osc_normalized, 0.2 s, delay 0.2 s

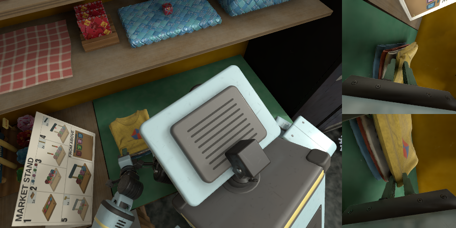R 484 26 88, 79 -37 -50, 45 -20 87, 20. L 536 151 88, 79 -36 -50, 45 -21 86, 20. Base. Camera 127 216 980, 40 -33 -86, -70 -72 -4

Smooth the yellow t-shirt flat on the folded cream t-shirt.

[-0.023, 0.006, 0.004, 0.000, 0.000, 0.000, 0.65, -0.016, 0.007, 0.000, 0.007, 0.003, -0.002, 0.64, 0.000, 0.000, 0.000]
